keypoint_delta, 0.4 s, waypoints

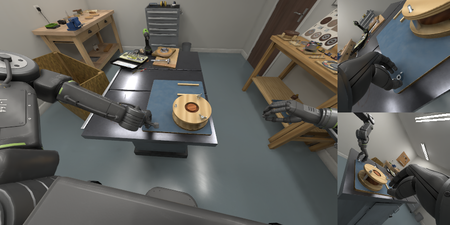R 367 336 250, -47 82 33, -66 -58 48, 5, tips 13 31 104, 17 48 105, 3 49 105, -11 49 103, -23 51 92. L -104 480 317, -1 100 0, -8 0 -100, 27, tips 13 -20 105, 18 -59 106, 4 -59 105, -10 -60 102, -23 -61 92. Base. Camera 517, 0 78 63, 100 0 0

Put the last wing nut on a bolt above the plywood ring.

R500500499503502499497497503t500499500i500500500m500500500r500500500l500500500 L500513499499501496500501505t500500500m500500500r500500500l500500500 B500500500
